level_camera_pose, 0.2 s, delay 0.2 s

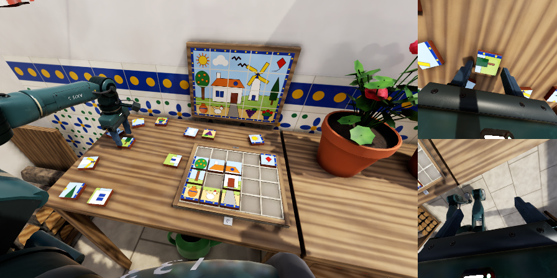R 367 217 64, 0 100 0, 93 0 -37, 110. L -335 457 533, 0 100 0, -15 0 -99, 61. Base. Head 22 41. Camera 1298, 0 66 75, 100 0 0
R592554266500600500593500463110 L416614383500600500485500401061 B500500500 E500500

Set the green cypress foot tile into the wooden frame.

L417617383499600500486500401061
